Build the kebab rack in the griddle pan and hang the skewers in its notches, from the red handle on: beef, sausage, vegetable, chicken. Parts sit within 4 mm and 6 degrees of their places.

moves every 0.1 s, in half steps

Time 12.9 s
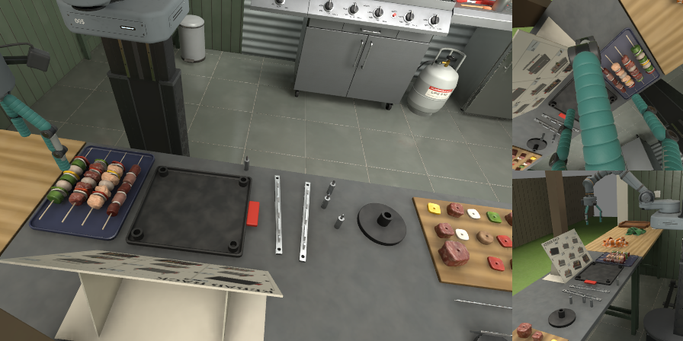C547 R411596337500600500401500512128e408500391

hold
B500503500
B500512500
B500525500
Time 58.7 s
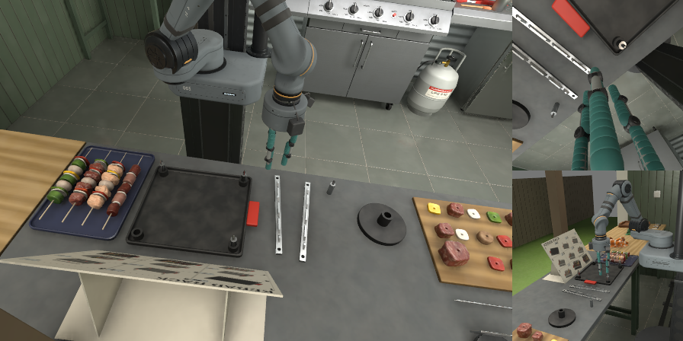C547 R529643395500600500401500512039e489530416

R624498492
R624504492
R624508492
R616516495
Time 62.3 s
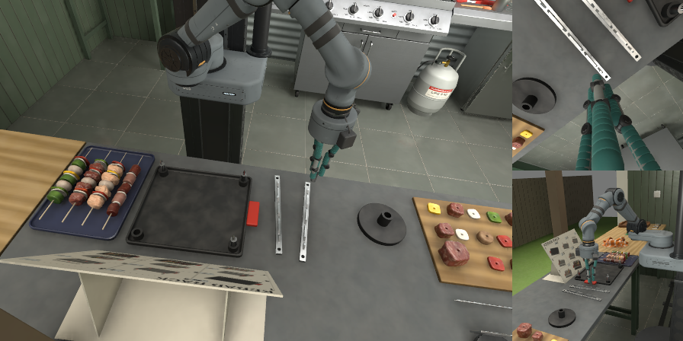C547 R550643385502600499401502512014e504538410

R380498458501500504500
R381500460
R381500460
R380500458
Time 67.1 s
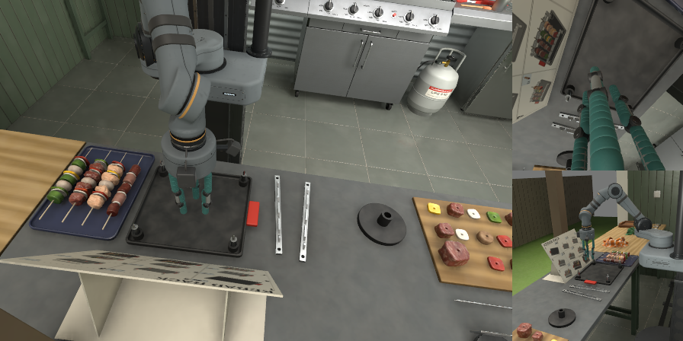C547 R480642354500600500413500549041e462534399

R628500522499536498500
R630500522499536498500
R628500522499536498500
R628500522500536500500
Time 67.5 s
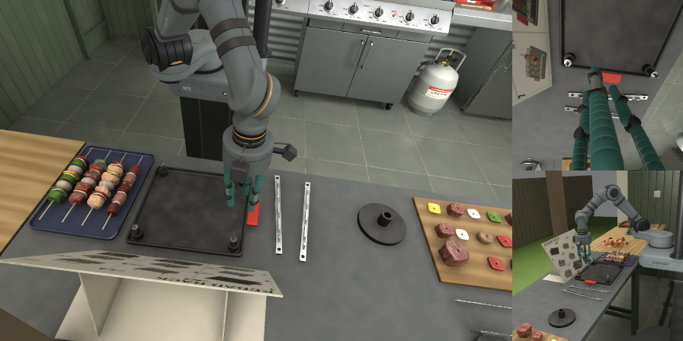C547 R508642359500600500430500571041e479536399

R628500522500536500500
R628504522499538498500
R625512521499542498500
R616526520499538498500
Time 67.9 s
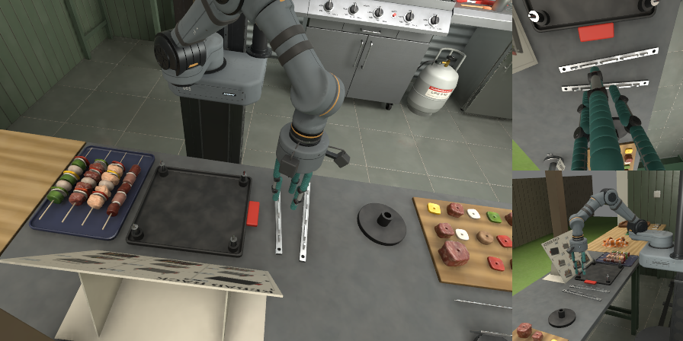C547 R536644364499600500453499588041e498540398

R603546518499528498500
R576556512499516498500
R537552504
R511536501
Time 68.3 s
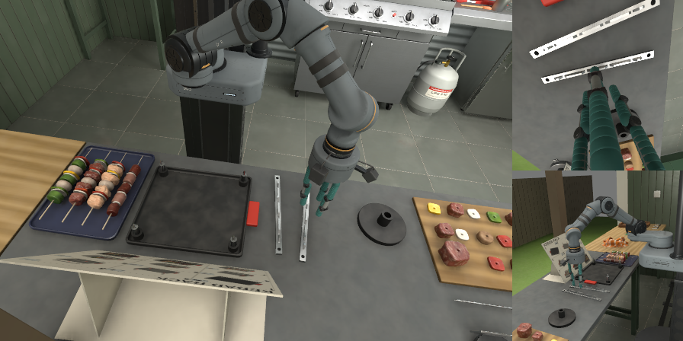C547 R552654367499600501466499594041e513549397

R500516500
hold
hold
hold
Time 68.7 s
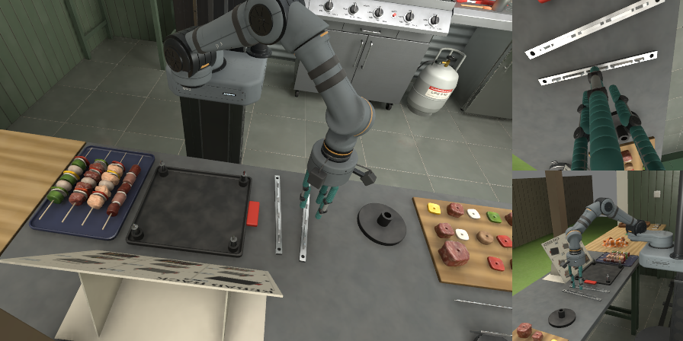C547 R552656367500600500466500594041e513550397

R496522501
R496542506e503524495
R497550505497500499500e503528497
R499548504e507530496
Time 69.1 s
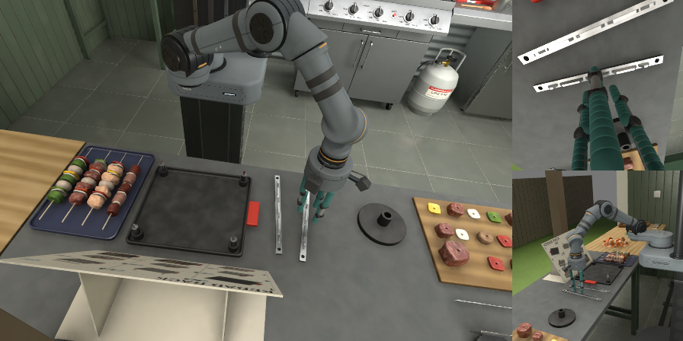C547 R552663367500600500466500594041e513554396

R499544504
R500536500
R499520498
hold
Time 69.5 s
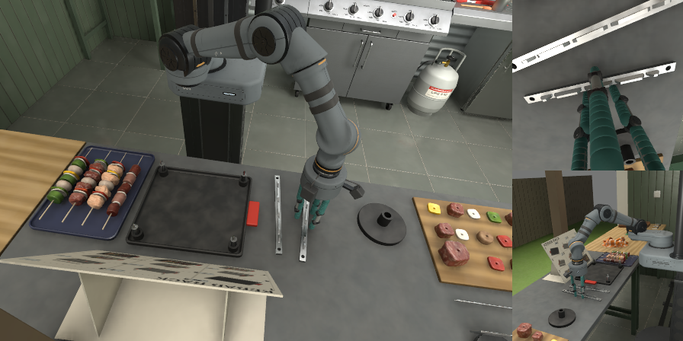C547 R552671368500600499466501594041e515559395

hold
R500500500500500500472
hold
R500500500
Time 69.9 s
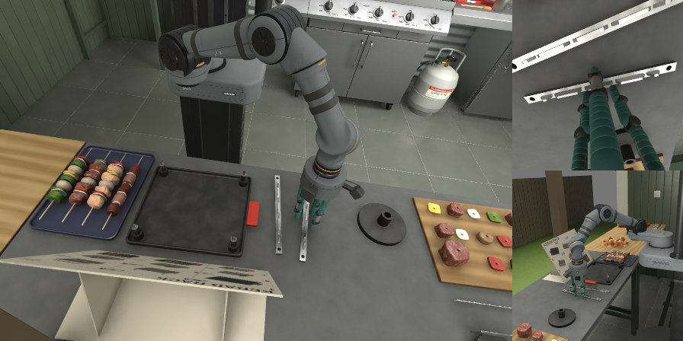C547 R552671368500600499466501594037e515559395

hold
hold
hold
hold
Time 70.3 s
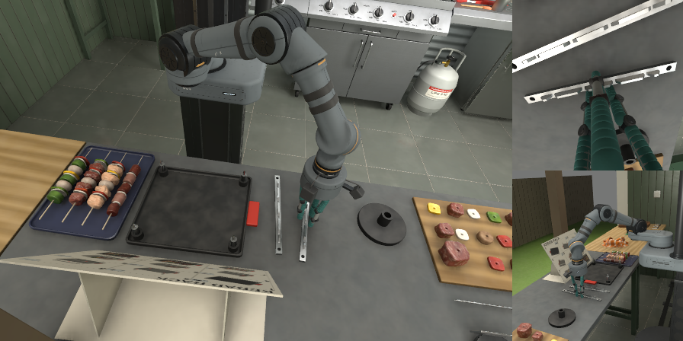C547 R552671368500600499466501594025e515559395

hold
hold
hold
R500472500
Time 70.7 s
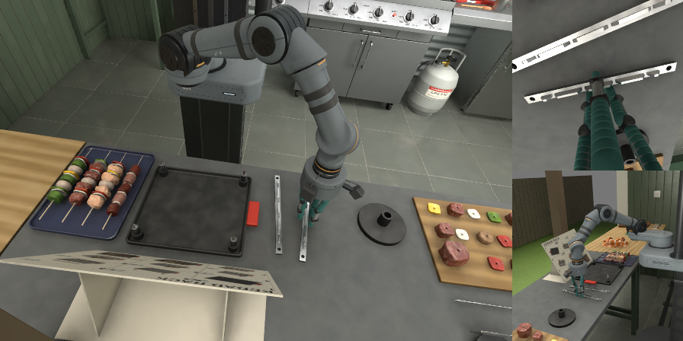C547 R552671368500600499466501594025e515559395

R498442501
R489412498
R475396494501496502500
R444412485501476502500
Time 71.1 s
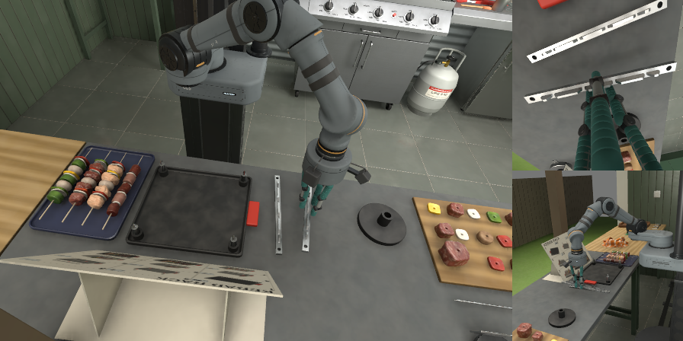C547 R549654367501600499465501594025e509548398

R414442476501452502500
R389468472503432501500
R377482467503420501500
R373494467501420502500
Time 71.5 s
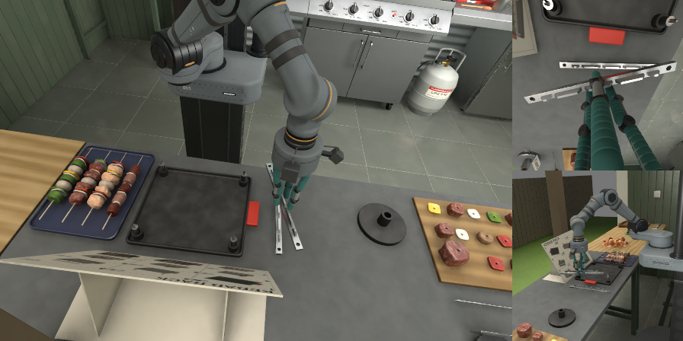C547 R527645361501600499426501567025e492540398

R372498465501424502500
R372500465501426502500
R372500465501424502500
R375500466501420502500
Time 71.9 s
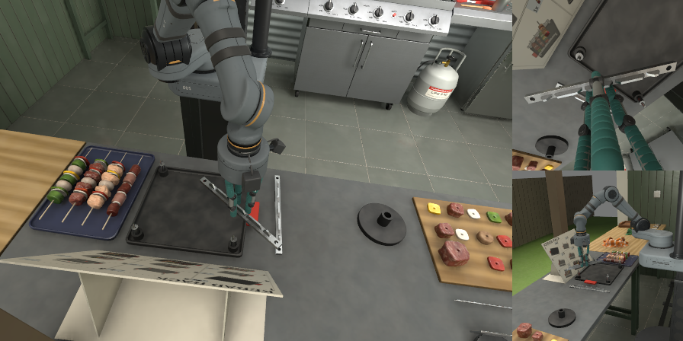C547 R500645354501600500401501516025e474537396

R377502467501418502500
R390508469499426503500
R407514474499438503500
R435522482501464502500
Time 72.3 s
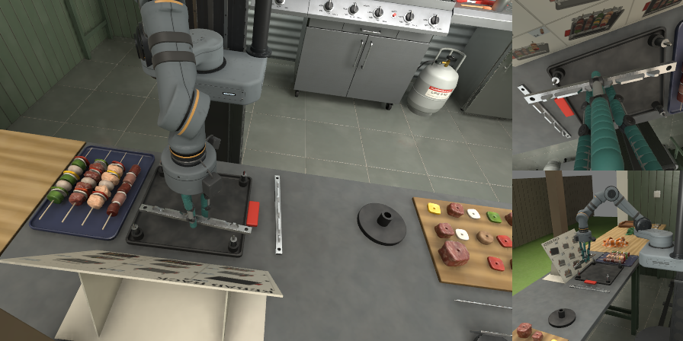C547 R476647348501600500407500463025e460538393

R460526488501488502500
R482516496
R494504500498500501500
hold
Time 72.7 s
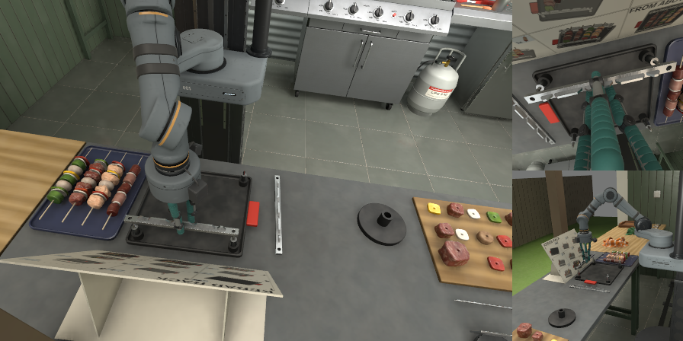C547 R470651346500600500409500458025e457540391

hold
R503510501
R504518501
R504518501499502498500
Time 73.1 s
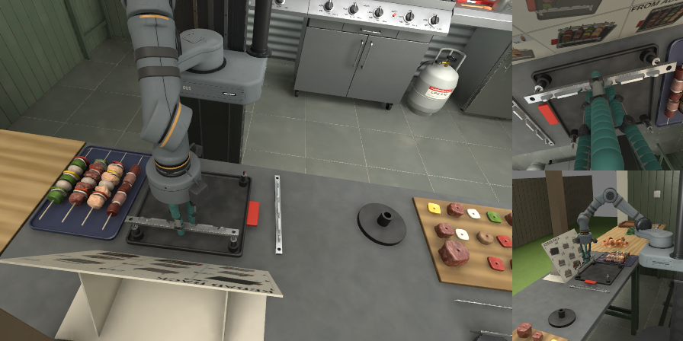C547 R470653346500600500409500458025e458541390

R503516501
R501516502
R500514500
R500516500
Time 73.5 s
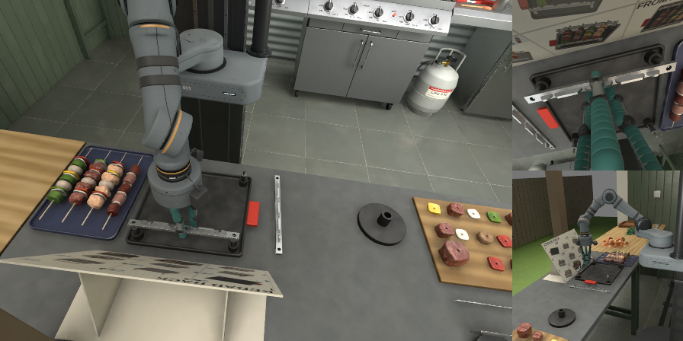C547 R471656346501600500409501459025e458543389

R500518500
R500512500
hold
hold
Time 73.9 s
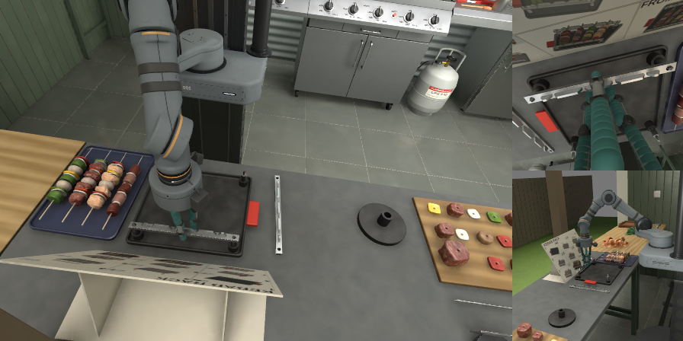C547 R471658346501600500409500458025e458544388

R500502500500500500511
hold
hold
hold
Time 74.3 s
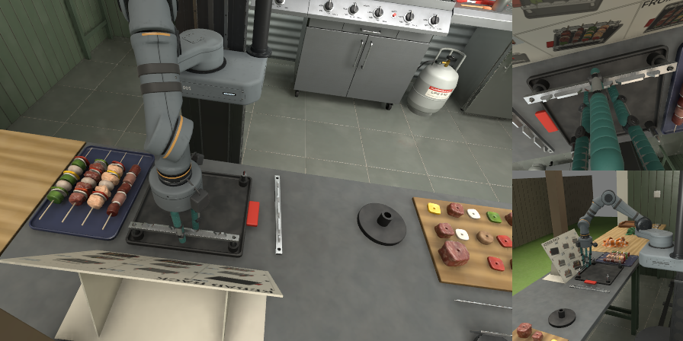C547 R471659346501600500409500458036e458544388

hold
hold
R500486500500500500506
R502460499
R517442507500504500500
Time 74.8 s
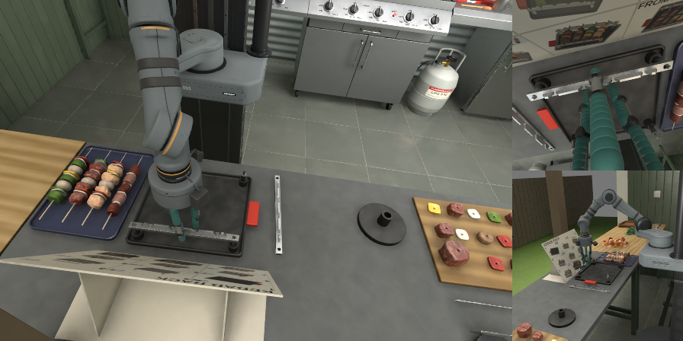C547 R471655346501600499409501459040e458542389

R547436520500512500500
R573446530503534501500e533474535
R585464535503564501500
R593482538502584499500
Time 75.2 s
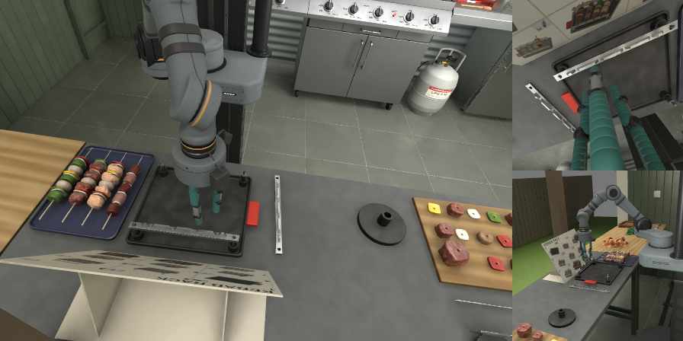C547 R484643352500600500401500484042e464536396

R608494544502588499500
R618500549500588500500
R620502550500588500500
R611506547500588500500
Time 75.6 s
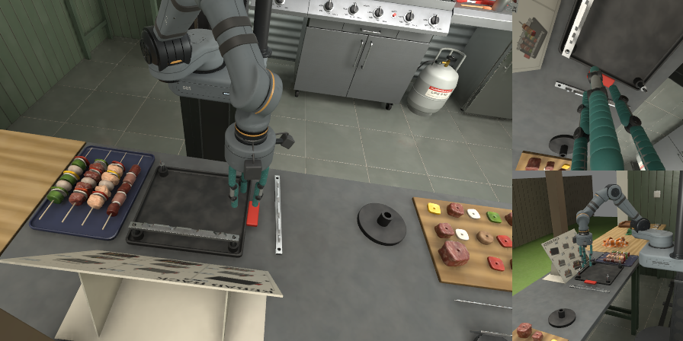C547 R509643362500600500412500548042e479535400

R601512542502590499500
R590526535501576497500
R578544531499550498500
R557552525500526500500
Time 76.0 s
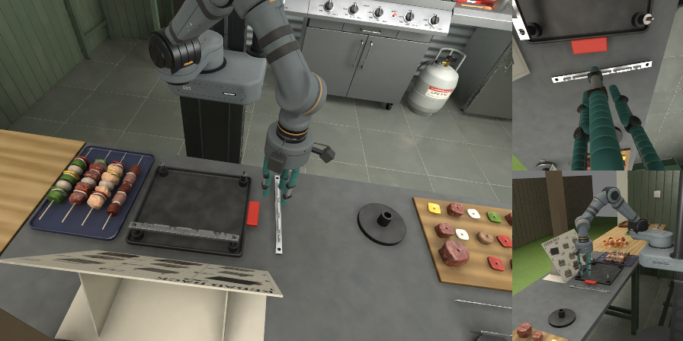C547 R529649370500600500449500586042e494539401

R532550513499510498500
R511536502
R500516500499500498500
hold
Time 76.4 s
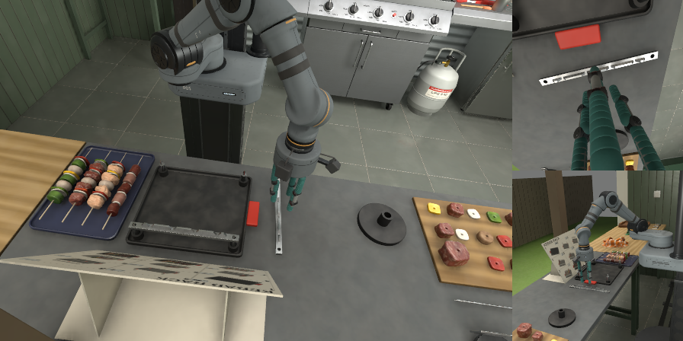C547 R533656372500600500453500588042e499543400

hold
R497522505
R496542508
R497550505
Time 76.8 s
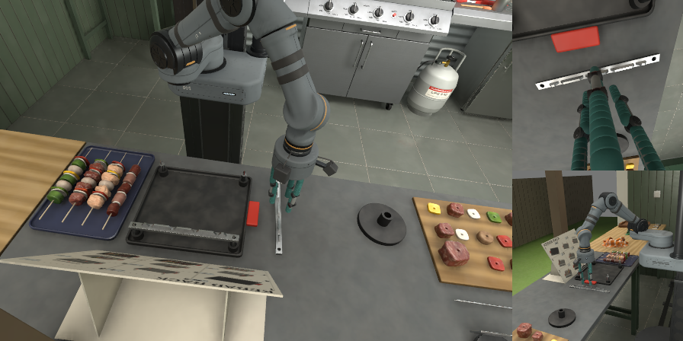C547 R533661373500600500453500588042e500545399

R497548505
R499544503
R500534500
R500520500
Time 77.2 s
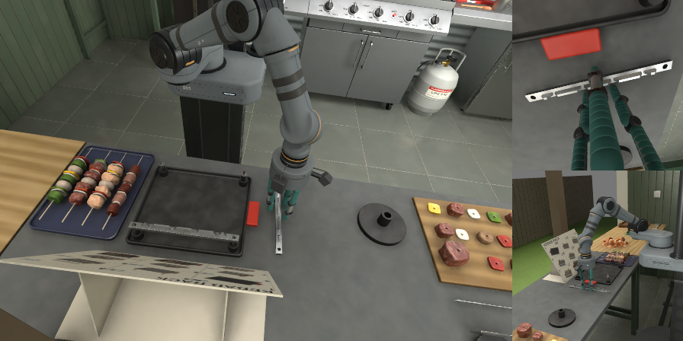C547 R532670373500600500453500588042e503551397

hold
hold
R500498500500500500472
hold
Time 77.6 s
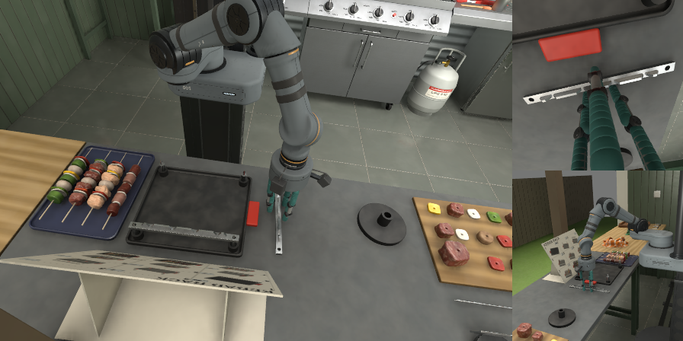C547 R532671373500600500453500588042e503551397

hold
hold
hold
hold
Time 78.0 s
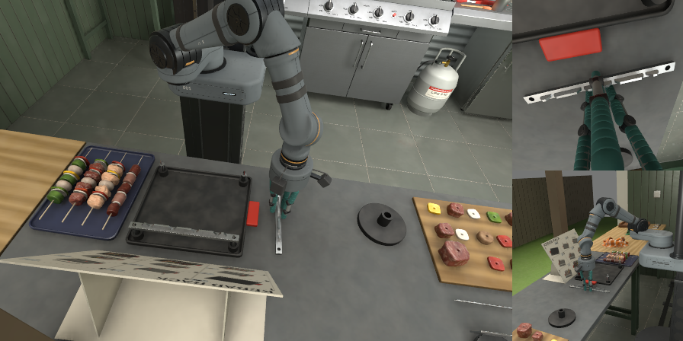C547 R532671373500600500453500588026e503551396

hold
hold
hold
hold
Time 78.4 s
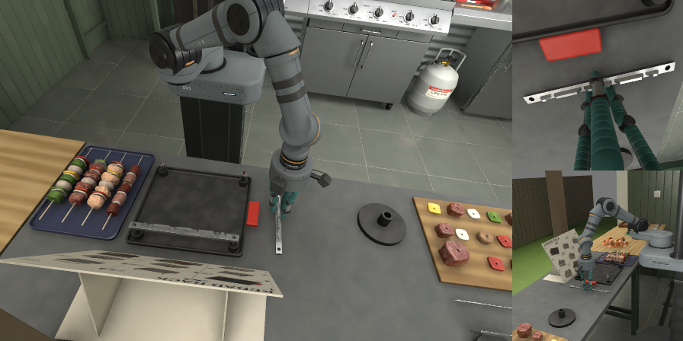C547 R532671373500600500453500588025e503551396

R500474500
R498442501
R489410506
R477396512500496500500
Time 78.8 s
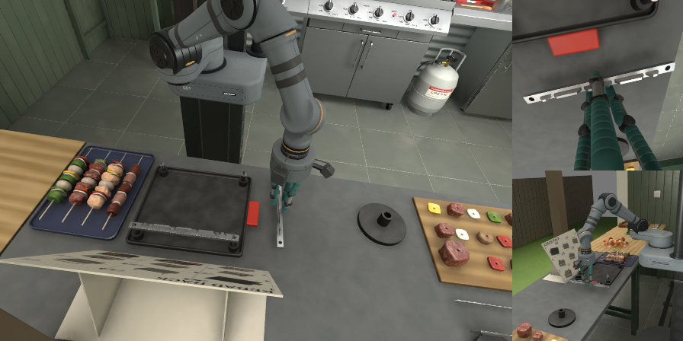C547 R531660373500600500453501588025e499543400

R451414523501474502500
R427444533501448502500
R410470541503426501500
R401484544503414501500
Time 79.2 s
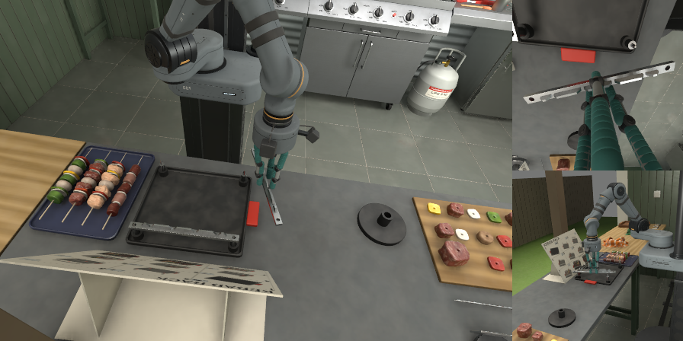C547 R518646380501600499426501567025e484532409

R390494550503408501500
R383498554501408504500
R387502553501408502500e423482541
R398504547503410501500e430486536
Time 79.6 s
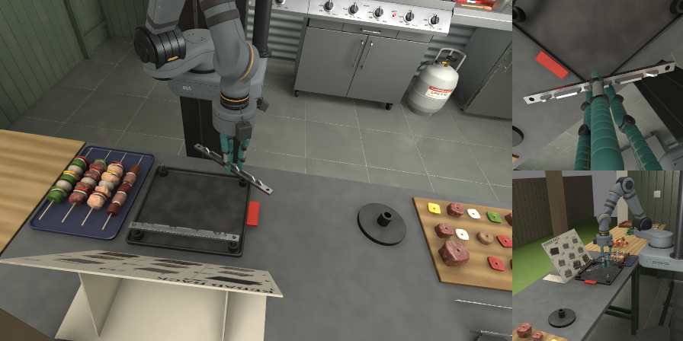C547 R494645391501600499400501504025e467525418

R410508541503420503500e443494530
R425514534501436504500e454498526
R442522528501464502500e468506513
R462524519502488499500e484508501
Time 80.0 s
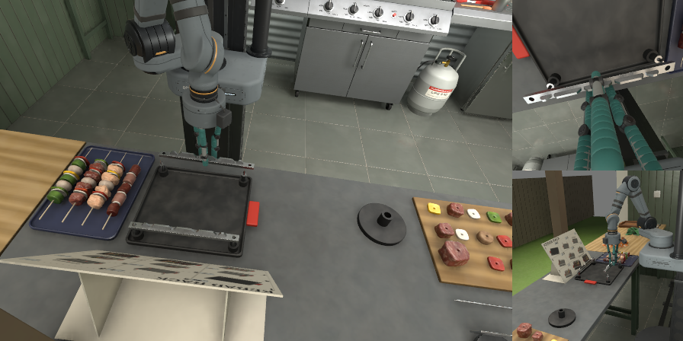C547 R477648399500600499409500459025e456525424

R482516508e492506496
Re500502500
hold
R500498500
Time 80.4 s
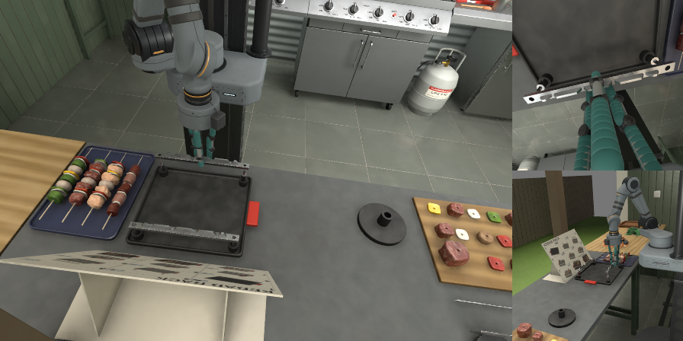C547 R475651400500600500409500458025e456526423

R500502500
R500512500
R501520502e511514494
R501522502e506516494
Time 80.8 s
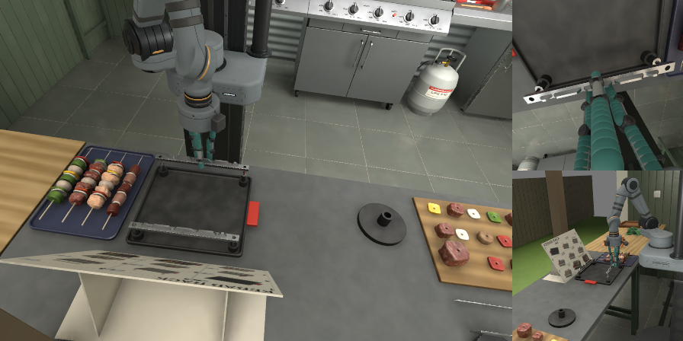C547 R475653400500600501409500458025e457527422

R501520502498500501500e509514495
R500522500e510514492
R500522500
R500514500
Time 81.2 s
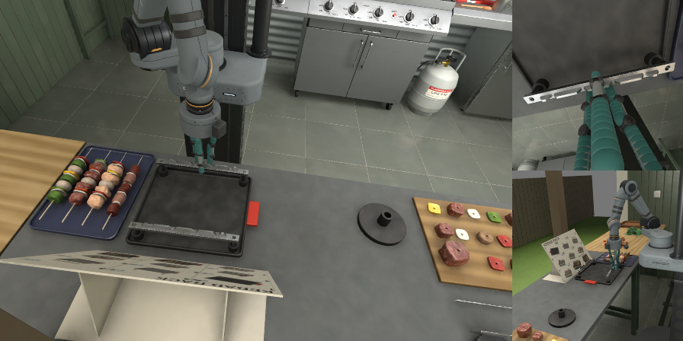C547 R475658400499600500409499458025e459531420

hold
hold
hold
R500502500500500500511
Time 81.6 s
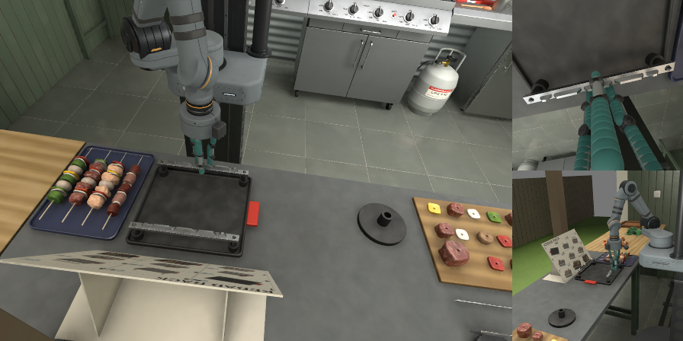C547 R475658400500600500409500458025e459531420

hold
hold
hold
R498496501500502500521
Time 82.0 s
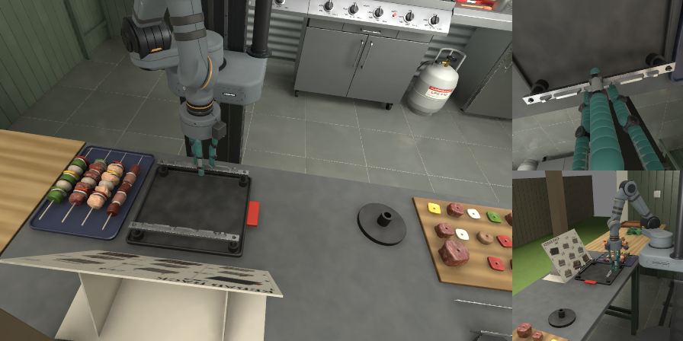C547 R475659400500600500409499458037e459531420

R497472499
R491450497500502500500
R460444493500514500500
R424452488502532499500
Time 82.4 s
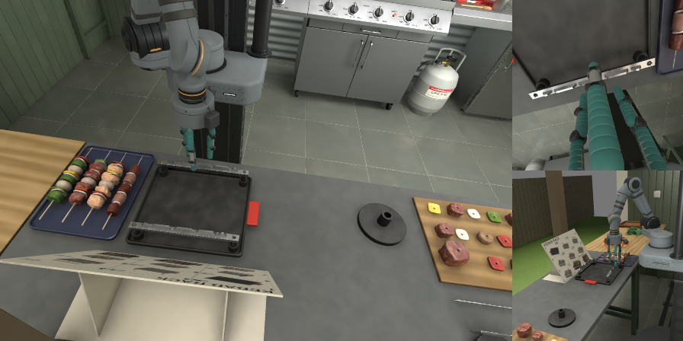C547 R469649399500600500406500465057e453526425

R397468482502558499500
R383482478501580502500
R376494476501586502500
R370498476501584502500
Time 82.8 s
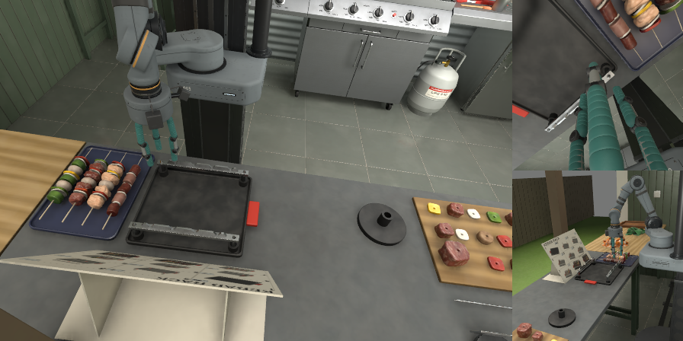C547 R444645394501600501402501521057e438524429

R365500476499582503500
R365502476499582503500
R370504476499586503500
R376510476499588503500
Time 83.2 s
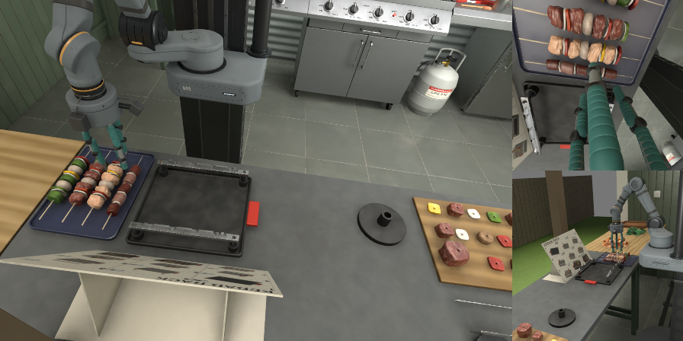C547 R416646389501600500433501574057e424527428

R388520481501574502500
R406530483501554504500e448534477
R437538488499530504500
R466540494
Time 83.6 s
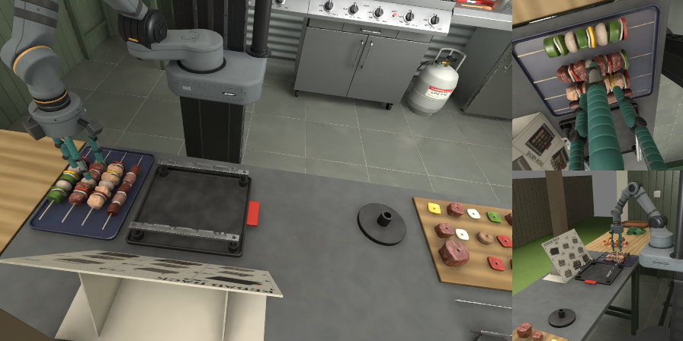C547 R399652386501600501461500592057e413533423

R487526498
hold
hold
R500500500
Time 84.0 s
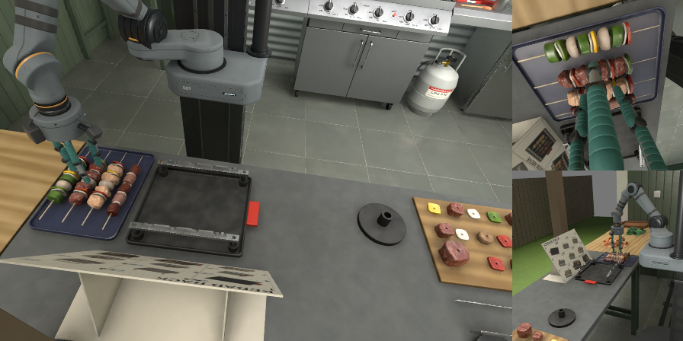C547 R398655386500600500461500592057e412535421

R499504498500502500504
R498516494
R497526492
R498530494
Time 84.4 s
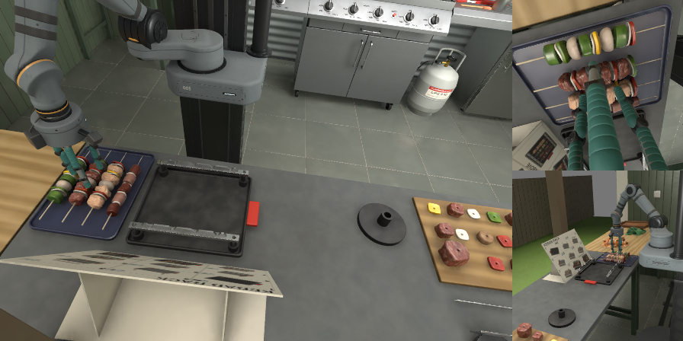C547 R398659385500600500462500593061e411537419

R501526496498500501506
R504516499
R506508500
R504510499
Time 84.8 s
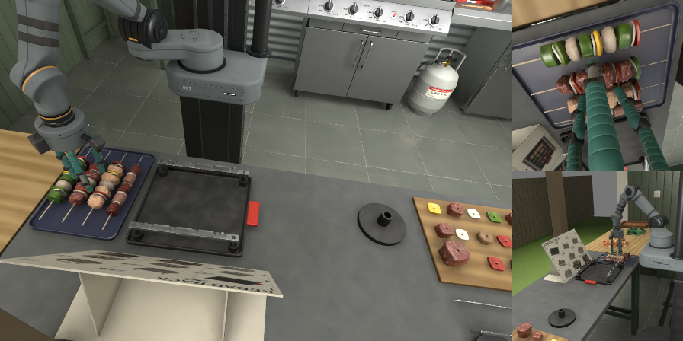C547 R399661385500600500462500593067e410539417

R503514497
R502516499
R500516500
R500514500
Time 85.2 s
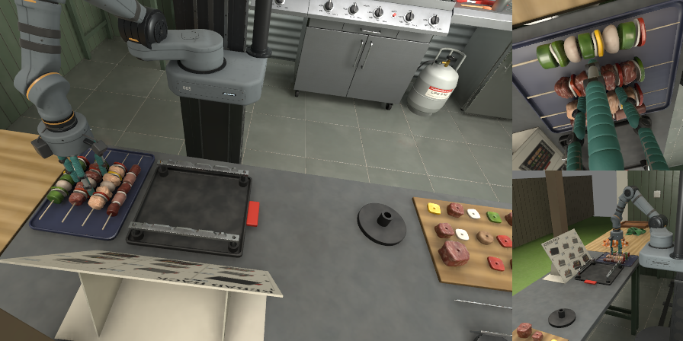C547 R399665384500600500462500593067e410541415

R500512500
hold
hold
hold
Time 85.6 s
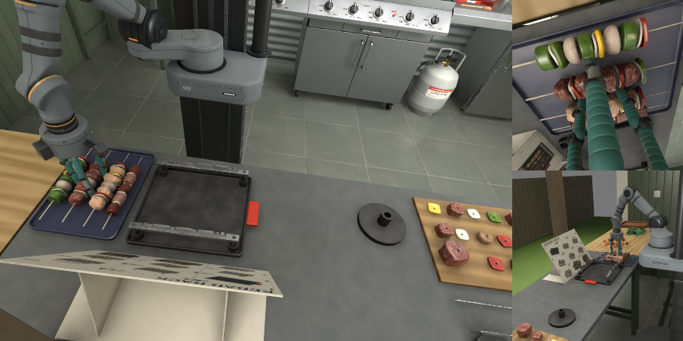C547 R399666384500600500462500593067e410542414

R500500500500500500481
hold
hold
hold
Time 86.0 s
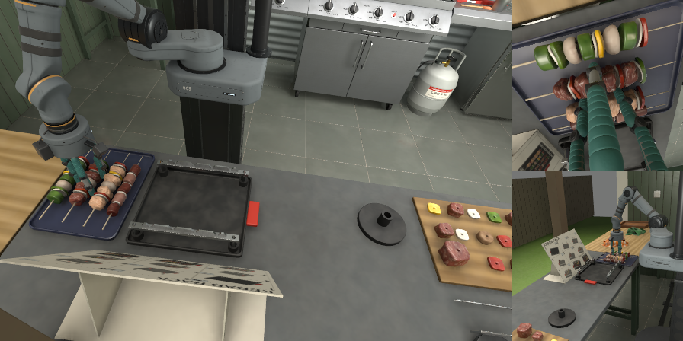C547 R399666384500600500462500593056e410542414

hold
hold
hold
R500500500500500500505
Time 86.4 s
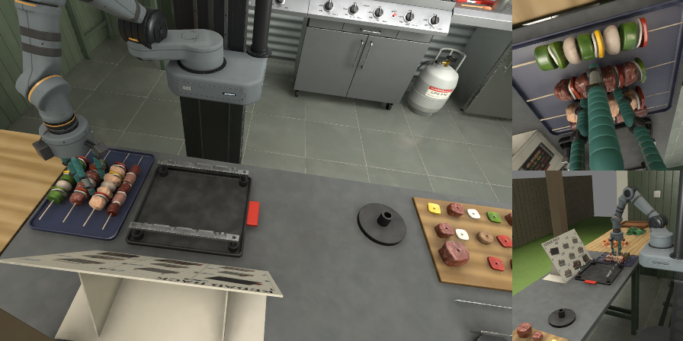C547 R399666384500600500462500593053e410542414

R500500500500500500504
hold
hold
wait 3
R500476500
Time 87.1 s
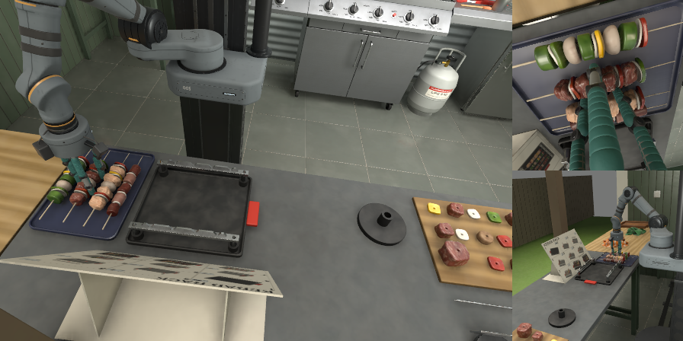C547 R399666384500600500462500593052e410542414

R504450499
R518426498
R539414495
R572428488
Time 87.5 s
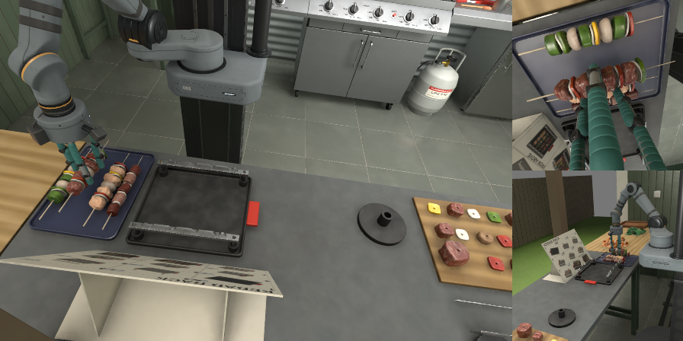C547 R403652384500600499462501593052e415533421

R602456485
R618478481502498499500
R623490482
R623496482
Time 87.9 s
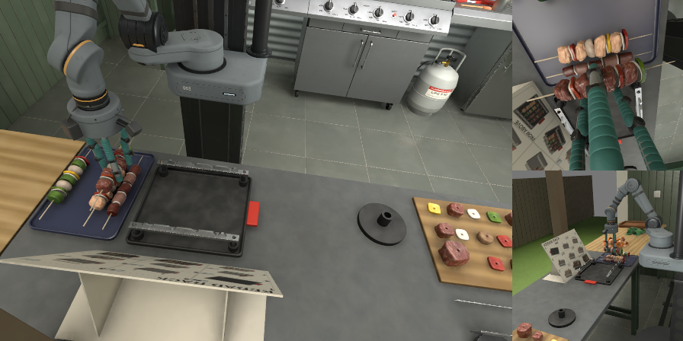C547 R427645380499600500462500592052e429528421

R622500480
R622500480e561506480
R621500483
R621498483499498498500
